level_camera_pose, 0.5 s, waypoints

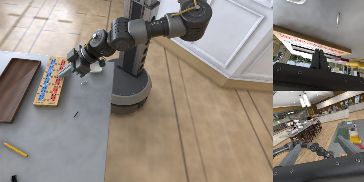R -242 108 735, 48 7 -88, -88 7 -47, 110. L -205 528 469, -73 66 -18, 24 0 -97, 2. Camera 573, 12 78 62, 99 -15 0
R439527434548507412412507453110 L449632367427566482524500403002

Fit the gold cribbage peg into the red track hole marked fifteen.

L449633367427566482524500403000
